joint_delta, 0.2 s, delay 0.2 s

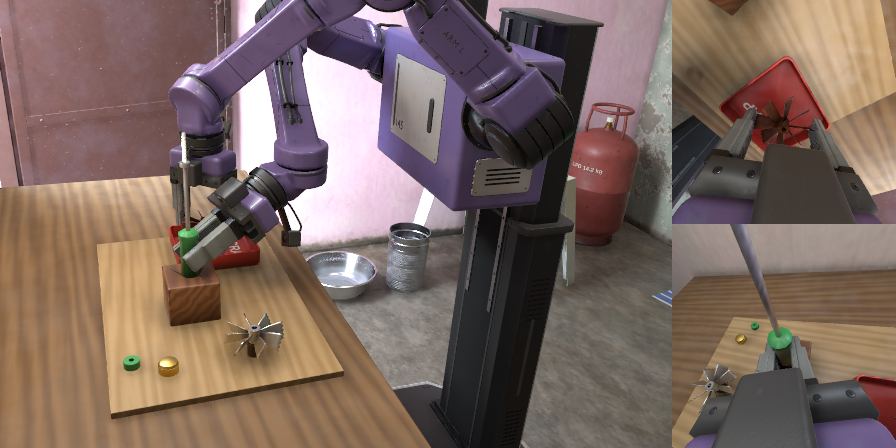R joints 113 -16 59 84 30 65 -88, 548 205 98, 82 28 -50, 33 -94 0, 21. L joints 140 -12 25 90 6 -58 96, 503 31 66, 0 0 -100, 73 -68 0, 77. Torso joints 656. Base. Camera 633 1028 521, -31 -86 -41, -95 31 5

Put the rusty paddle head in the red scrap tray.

R500500500500500500500479 L509500502516499510499495 B500500500
